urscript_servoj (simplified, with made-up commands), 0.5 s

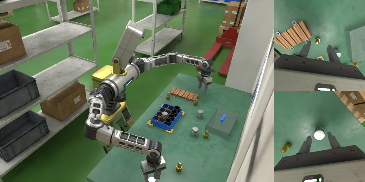R joints 107 58 -117 80 -79 80 -121, 490 -394 75, 0 0 -100, -65 -76 1, 54. L joints 90 60 -78 79 88 -101 -112, 489 400 142, 0 0 -100, 76 -65 0, 55. Torso joints 388. Base. Camera 758 -1018 1059, -41 71 -57, 86 51 1
right: servoj([1.8662, 1.0174, -2.0444, 1.4021, -1.3818, 1.3881, -2.1051])
right: rq_move(130)
left: servoj([1.5648, 1.0548, -1.3647, 1.3869, 1.5285, -1.7636, -1.9510])
left: rq_move(128)
set_torso([0.388])
set_base([0.000, 0.000, 0.0000])

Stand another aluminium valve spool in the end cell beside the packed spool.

right: servoj([1.8155, 1.0149, -2.0496, 1.3992, -1.3961, 1.3347, -2.1029])
